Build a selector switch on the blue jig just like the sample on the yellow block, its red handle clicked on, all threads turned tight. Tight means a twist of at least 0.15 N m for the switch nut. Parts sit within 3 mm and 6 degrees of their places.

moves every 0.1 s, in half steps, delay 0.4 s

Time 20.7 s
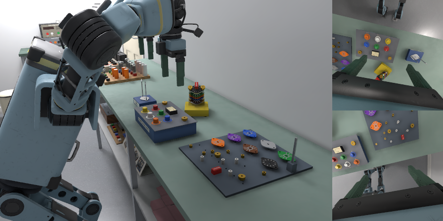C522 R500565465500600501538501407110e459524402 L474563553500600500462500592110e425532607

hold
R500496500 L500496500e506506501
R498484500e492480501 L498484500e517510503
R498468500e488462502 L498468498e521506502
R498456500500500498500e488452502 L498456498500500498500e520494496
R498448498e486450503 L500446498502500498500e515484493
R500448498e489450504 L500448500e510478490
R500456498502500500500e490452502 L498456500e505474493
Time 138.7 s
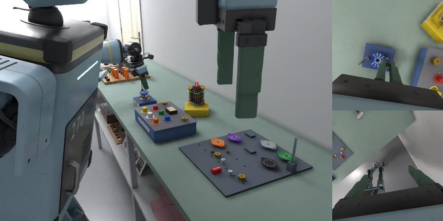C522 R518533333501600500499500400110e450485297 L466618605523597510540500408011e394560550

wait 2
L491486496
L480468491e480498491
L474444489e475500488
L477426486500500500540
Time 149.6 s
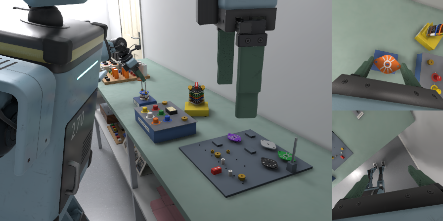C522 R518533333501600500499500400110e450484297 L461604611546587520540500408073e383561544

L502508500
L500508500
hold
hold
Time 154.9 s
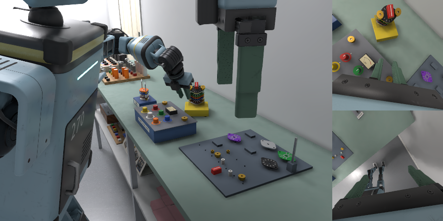C522 R518533333501600500499500400110e450485297 L517606531525587543586500450025e445545557

L553508411498482500500e606492432
L551508413500482500500e596498426
L551506413500482500500e587502421
L551506413500482498500e578506417
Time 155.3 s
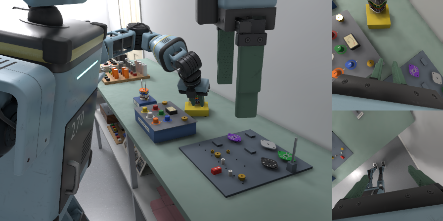C522 R518533333501600500499500400110e450484297 L529607512518587546593500463025e472540545

L549516414500482500500e572512414
L547530420500484500500
L540550432500486500500
L526566455498492498500
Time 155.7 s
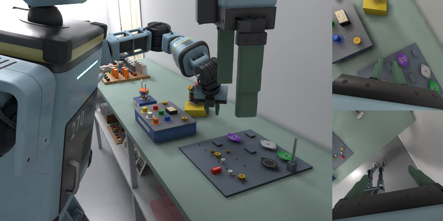C522 R518533333501600500499500400110e450484297 L540609493511587549597500477025e492540527

L514574477498496498500
L505560493
L502540500
L500518500
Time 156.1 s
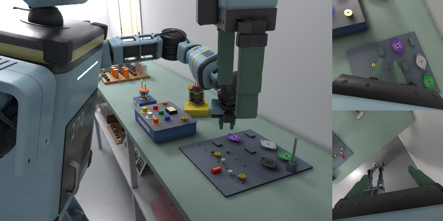C522 R518533333501600500499500400110e450485297 L548619478506587550599501487025e503547510

L498506502
L500500502
hold
L500502500
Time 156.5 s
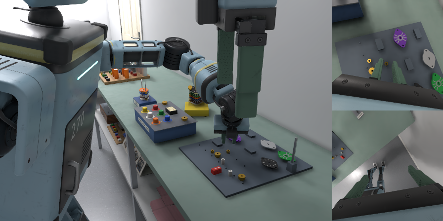C522 R518533333501600500499500400110e450485297 L549629477506587549599500488025e504553507

L500510500
L500520502
L500528502
L502532502
L500530502
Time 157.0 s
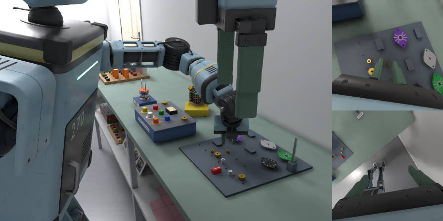C522 R518533333501600500499500400110e450485297 L549629477506587549599500488025e504553507

L500522500
L500512500
hold
hold
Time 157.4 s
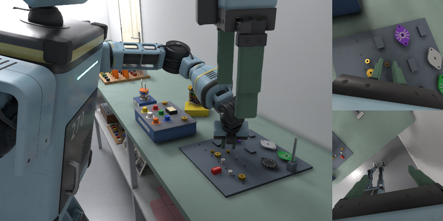C522 R518533333501600500499500400110e450485297 L549636477506587549599500488025e504557506

L500498500500500500483
hold
L500500500
hold
L500498500
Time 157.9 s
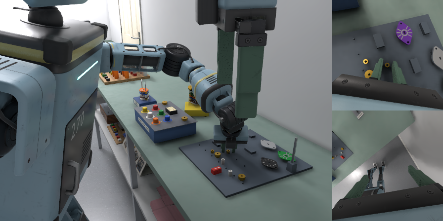C522 R518533333501600500499500400110e450485297 L549638477506587549599500488025e504558506

L500490500
L500478500
L500468500
L500462500e501472504
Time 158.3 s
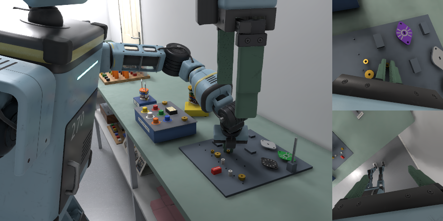C522 R518533333501600500499500400110e450485297 L549638477506587549599500488011e504557506

L500466500
L500476500
L500488500
hold
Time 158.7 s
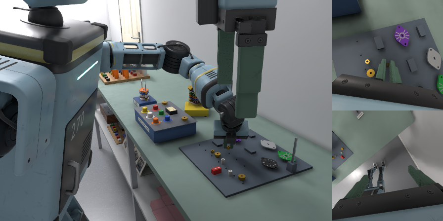C522 R518533333501600500499500400110e450485297 L549631477506587549599500488011e504553507

L500500500
hold
L500498500
L500484500
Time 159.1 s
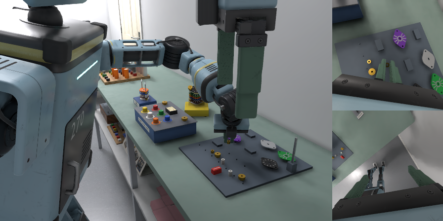C522 R518533333501600500499500400110e450484297 L549628477506587549599500488011e504551508

L498466502
L494444511500502500500
L486430523500504500500
L472436546500508500500
L457452567500514500500
L450472580502516502500
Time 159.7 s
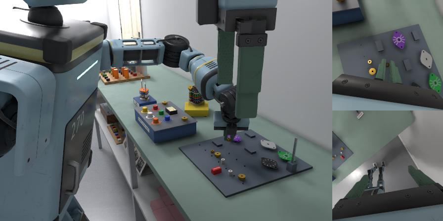C522 R518533333501600500499500400110e450484297 L549623478506587549599500488011e503547510

L448486585502518502500
L446492585500518500500e421490581
L446492585500518500500e413492579
L446492585500518500500e405500572
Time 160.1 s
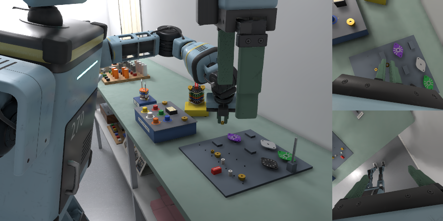C522 R518533333501600501499501400110e450484297 L542610489511587549598499480011e493541526

L446494585500518502500e396508568
L448492585500518500500e389512559
L444494585500516500500e381518550
L446492585500516500500
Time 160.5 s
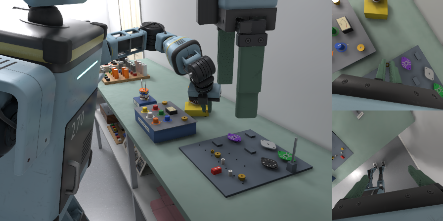C522 R518533333501600501499501400110e450485297 L530608508517587547594500466011e474540544

L446492585502518500500
L444494585502518500500
L444492583500518500500
L444492583500518500500
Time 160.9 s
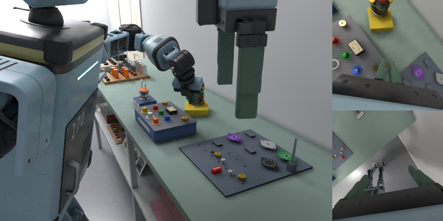C522 R518532333501600501499501400110e450484297 L518606527523587544589500454011e447544556

L444494583500518500500e383532483
L446494583500518500500e394532475
L446492583500518500500e407526470
L442496584502518502500e415522467
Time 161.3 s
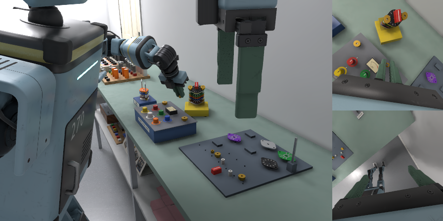C522 R518533333501600501499501400110e450485297 L506604546529587540581499442011e418551558

L446490581502518500500e429514468
L444492581500518500500e440508470
L444490583500518500500e448506473
L444494581502518500500e461504477
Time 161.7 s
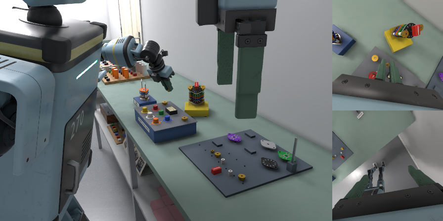C522 R518533333500600500499500400110e450485297 L494603565534587536573500431011e396557552

L444494581502518500500e470504481
L444492581500518500500e481504487
L444492581500518500500e491502494
L442494582502520500500e500502500
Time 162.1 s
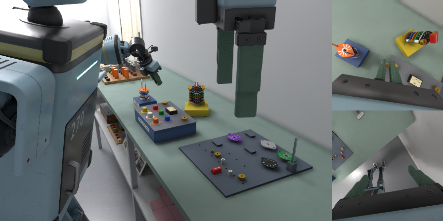C522 R518533333501600501499501400110e450485297 L481601583539587531562500422011e385559546

L446492581502520500500e507500505
L448498574502516502500e516504509
L459504562502514500500
L472518538500508500500
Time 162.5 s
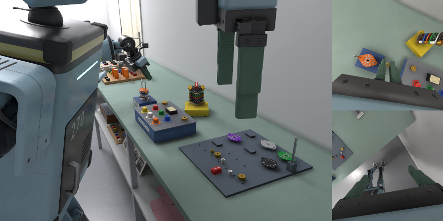C522 R518533333501600501499501400110e450484297 L469600602543587525551499414011e382559544

L489524516
L499518504
hold
hold
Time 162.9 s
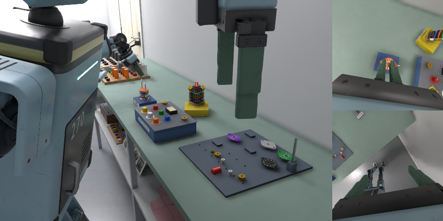C522 R518533333501600500499500400110e450485297 L458600617546586520541499409011e386560546

hold
L500500500500502500500
L502500502
L507502503
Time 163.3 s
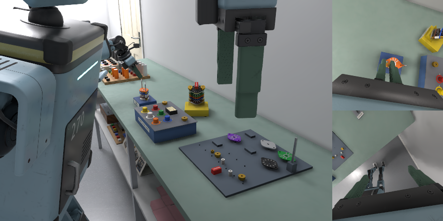C522 R518533333501600501499501400110e450485297 L458603618546587520540500408011e386561546

L509504504
L509504504
L507504503
L504506501
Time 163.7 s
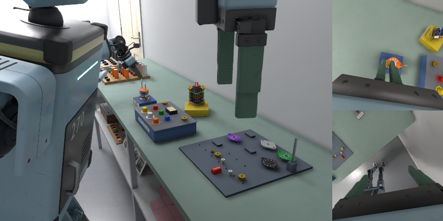C522 R518533333501600500499500400110e450485297 L458603618546587519539500408011e387560546

L502508500
L500510500
hold
hold
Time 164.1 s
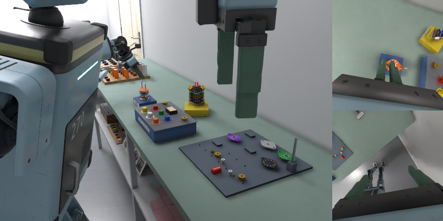C522 R518533333501600500499500400110e450485297 L460604619546587519539500408011e388560547

hold
L500514500
L500530500
L500540500e502516498
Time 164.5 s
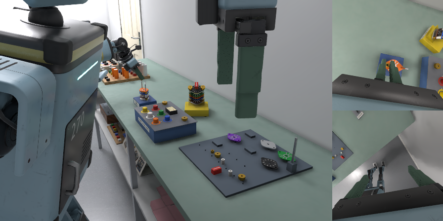C522 R518533333501600500499500400110e450485297 L460606619546587519539500408011e388561547

L500542500e504520497
L500534500e504514499
L500524500500500500509e502510498
L500512500
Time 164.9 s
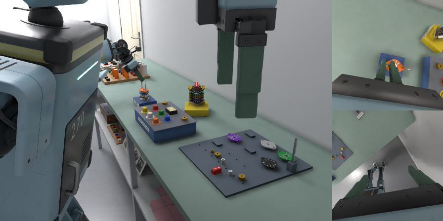C522 R518533333501600500499500400110e450485297 L460610619546587519539500408011e388563547

hold
hold
hold
hold
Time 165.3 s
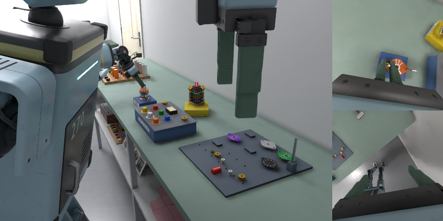C522 R518532333501600501499501400110e450484297 L460617619546586519539500408019e389565547

L491486496
L482468491
L475446488
L477430484500500500505e476482490
L498434468500508500500
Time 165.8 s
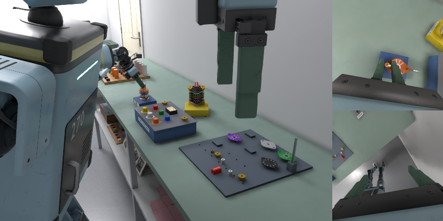C522 R518533333501600500499500400110e450484297 L459616618546586519539500408020e388565546

L525448449500516500500
L546474429500524500500
L553498413500528500500e493508493
L556508406500530500500e497510496
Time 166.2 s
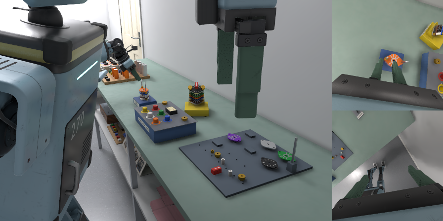C522 R518533333501600500499500400110e450485297 L456602614547586519537500407025e382561544

L556510406500530500500e502508500
L554510407498530500500e505502503
L555508409498530500500e509500506
L557506408500530500500e514500510
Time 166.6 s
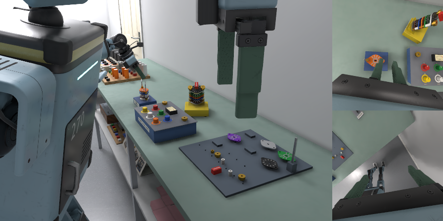C522 R518533333501600500499500400110e450485297 L467600596549586509518500402025e380561543

L556510406500530500500e521502513
L555508409500530498500e525500516
L555508409498530500500e532498521
L555506409500530500500e539494523
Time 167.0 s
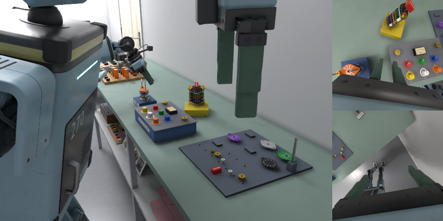C522 R518533333501600500499500400110e450485297 L479602575550587498495500400025e382561544

L555510409500530500500e543492525
L553508409500530500500e549490526
L552508407500530500500e560484528
L552508407498530500500e568482528
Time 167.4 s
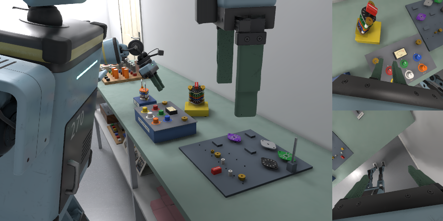C522 R518533333501600500499500400110e450484297 L491603554548587487472500404025e389560548

L555506409498530498500e576478527
L553508409500530498500e582476524
L553508409500530500500e589474520
L553508409500530500500
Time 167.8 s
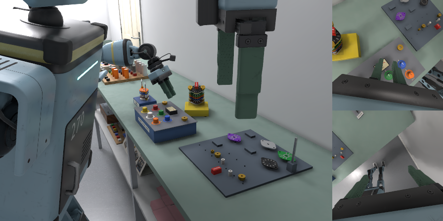C522 R518532333501600500499500400110e450484297 L503605534543587476451500413025e402557554

L553508409500530500500
L553506411500530500500
L553508409500530500500
L551508409500530498500e614466479
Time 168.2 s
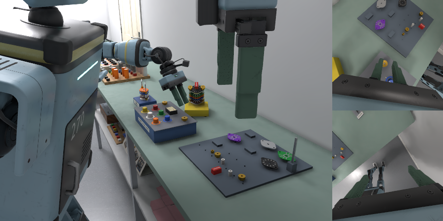C522 R518533333500600500499500400110e450485297 L514607513536587466432500427025e423551558

L551512411498528498500
L548528418500526500500
L540552428500524500500
L528566452500516498500
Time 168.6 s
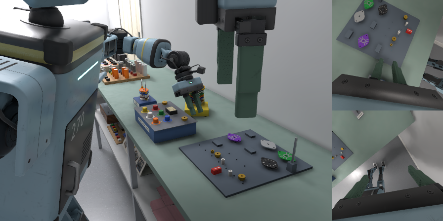C522 R518533333501600500499500400110e450485297 L526609493527587459417500445025e448544556

L514574477500508498500
L505560493e526516485
L502540500e515508491
L500518500
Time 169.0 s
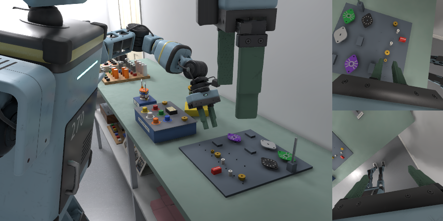C522 R518533333501600500499500400110e450484297 L534619477520587455409500460025e468543548

hold
hold
L500500502
L500502502
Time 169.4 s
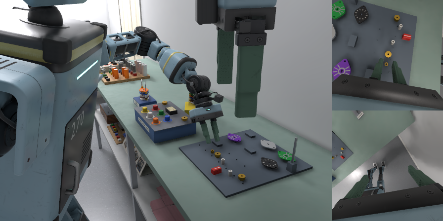C522 R518533333501600500499500400110e450484297 L535629476520587454408500461025e472546545

L500510500
L500520500
L502530500
L502532498498500502500
L500528498
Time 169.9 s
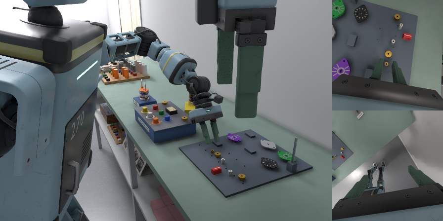C522 R518533333501600500499500400110e450484297 L535629476520587454408500461025e472546545

L500520500
L500512500
hold
hold
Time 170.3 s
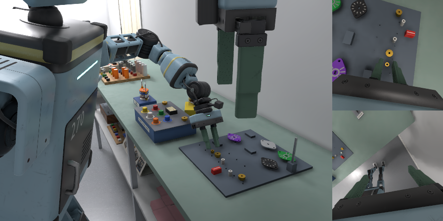C522 R518533333501600500499500400110e450484297 L535636476519587454408499461025e474549544

L500500502500500500483
hold
L500500500
hold
L500498500
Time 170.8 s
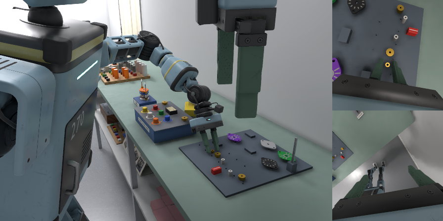C522 R518533333501600500499500400110e450484297 L535638476519586454408499461025e475550544

L500488500
L500478500
L500466500
L500460500
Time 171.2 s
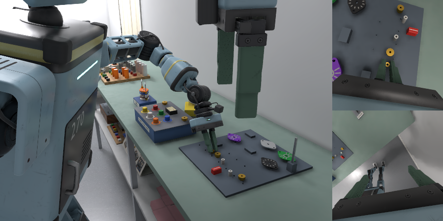C522 R518533333501600500499500400110e450484297 L535638476519587454408499461011e475550544

L500466500
L498478500
L500488500
hold
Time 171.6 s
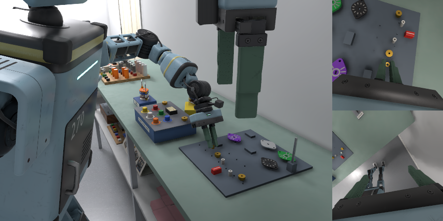C522 R518533333501600500499500400110e450484297 L535631476519586454408499461011e473547545

hold
hold
L500484500
L498462502500498500500e491480506
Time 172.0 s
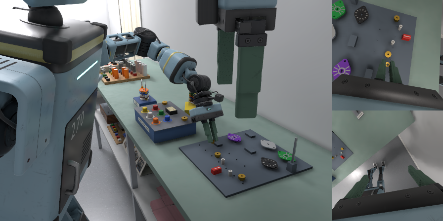C522 R518533333501600500499500400110e450484297 L535628476519586454408499461011e472546546

L492440512502494500500
L482428526500490500500
L471434552500482500500
L459452575500474500500
L451472586500470500500
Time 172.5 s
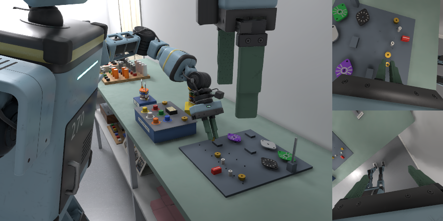C522 R518533333501600500499500400110e450485297 L535622477520587454409499460011e469543547

L448486593500468500500
L448490593500466500500
L448492593500466502500
L448492593500466502500
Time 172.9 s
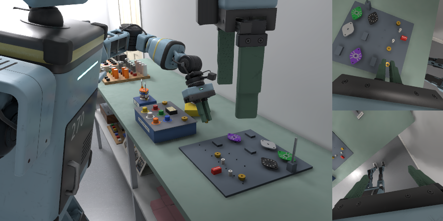C522 R518533333501600501499501400110e450485297 L528609490527587458416500445011e448543556

L446492593500468500500e395538491
L446492595500468500500e399540482
L448492595500466500500e408536476
L448490593500466500500e422526474
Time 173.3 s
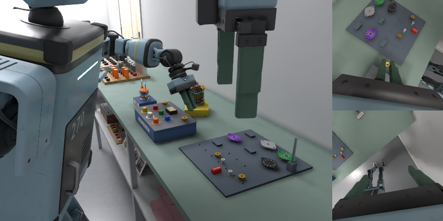C522 R518533333501600501499501400110e450485297 L516607511537587466433500426011e423551558

L446492593500466502500e428520472
L448490595500466500500e434516471
L446494595500468502500e446514473
L446490595502468502500e453512474
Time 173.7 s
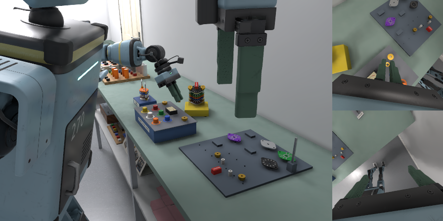C522 R518533333501600501499501400110e450485297 L504605532545586477455500411011e402559553

L446490595502466500500e457506475
L446492595500466500500e468506479
L446492593500466500500e474506482
L446490593500466500500e479502486
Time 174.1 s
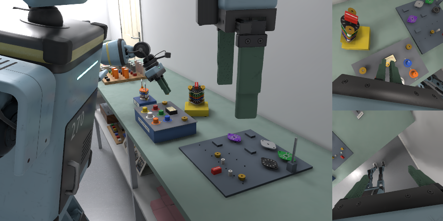C522 R518533333501600501499501400110e450485297 L493603553549587489478499402011e389562547

L444490596500466500500e482496489
L444492596500466500500e488500492
L444492594502466500500e493498495
L448498585502470502500e498498498
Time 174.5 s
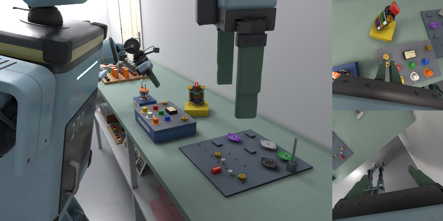C522 R518533333501600501499501400110e450485297 L481601574550587502505500400011e382563543

L456504573500474502500
L474516545500484500500
L489526520502492500500
L497518507
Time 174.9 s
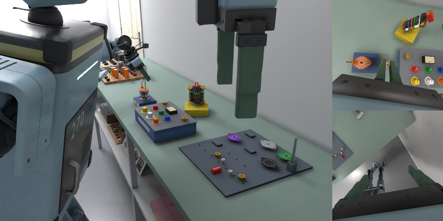C522 R518533333501600500499500400110e450485297 L468599595548587515530500405011e381563542

L500506500
hold
hold
hold
